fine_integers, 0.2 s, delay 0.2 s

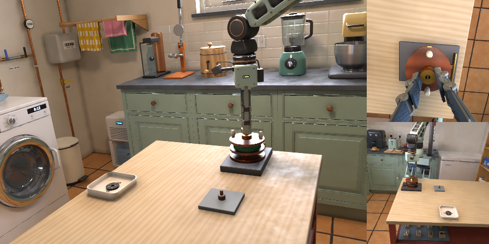R 576 116 122, 0 1 -100, 55 -83 0, 29. Base. Camera 119 920 431, 63 -72 -30, -77 -63 -9
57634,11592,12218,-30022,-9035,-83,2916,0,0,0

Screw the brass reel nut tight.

57632,11587,12136,-31365,-261,-105,2323,0,-22,-1
